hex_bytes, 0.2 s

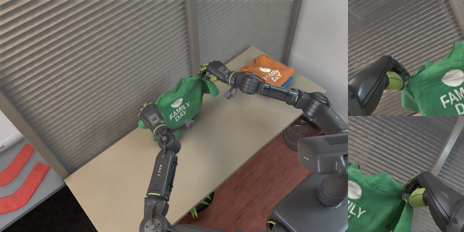R 3 999 959, -64 68 36, -45 -71 54, 0, tips 16 48 121, 22 57 126, 3 55 124, -13 51 121, -27 52 109. L -202 999 796, -23 68 70, 45 71 -54, 0, tips 18 -50 121, 19 -59 126, 4 -52 124, -13 -50 122, -28 -52 109. Base. Camera 1290, -9 79 60, 99 12 0

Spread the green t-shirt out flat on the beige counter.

7FF60B80E800800800FFF8008008008008008008008008008008008008008008007FD9F4816800800800FFF800800800800800800800800800800800800800800800800800800
